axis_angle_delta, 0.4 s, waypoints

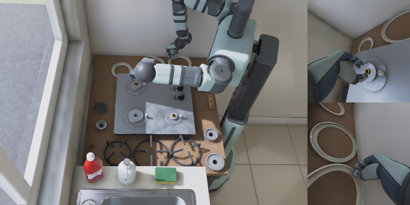R 350 -221 52, -15 8 -99, 90 -41 -17, 0, tips 13 36 104, 19 45 105, 5 45 105, -9 35 47. L 471 63 99, 3 2 -100, -91 42 -2, 25, tips 12 -21 104, 20 -58 105, 6 -59 105, -8 -34 55. Base. Camera 124 1096 1429, 13 -56 -81, -95 -31 6

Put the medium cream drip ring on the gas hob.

right position: 0.1 -0.1 0.5; rotation: 0.25 0.96 0.14 0.1; thumb: 0.7 4.1 -3.2; index: -0.5 -2.2 -1.3; middle: -0.2 -2.2 -1.5; ring: 0.0 0.0 0.0
left position: 0.0 0.0 0.0; gripper: 2.5; thumb: 0.0 0.0 0.0; index: 0.0 0.0 0.0; middle: 0.0 0.0 0.0; ring: 0.0 0.0 0.0
base: 0.0 0.0 0.0
